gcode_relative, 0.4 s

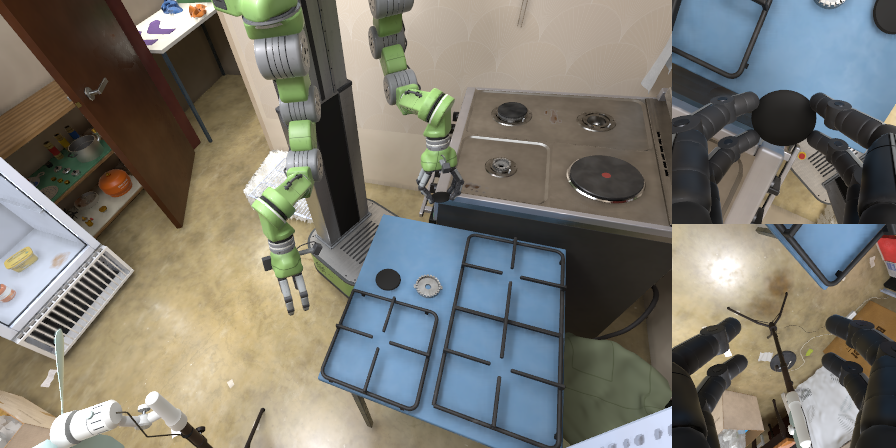R 387 -537 888, 25 -27 -93, 89 -32 33, 69, tips 18 -43 147, 18 42 147, -18 42 147, -18 -42 147. L 458 -39 893, 25 -16 -96, -65 -76 -5, 41, tips 19 28 146, 18 -28 146, -18 -30 146, -18 30 146. Base. Camera 846 -653 1659, -55 34 -76, 68 72 -16

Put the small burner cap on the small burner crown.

T1 G91 G1 X0.0 Y0.0 Z0.0 A0.0 B0.0 C0.0 S69.7
T2 G91 G1 X25.2 Y89.3 Z15.4 A2.7 B-0.5 C2.5 S25.9
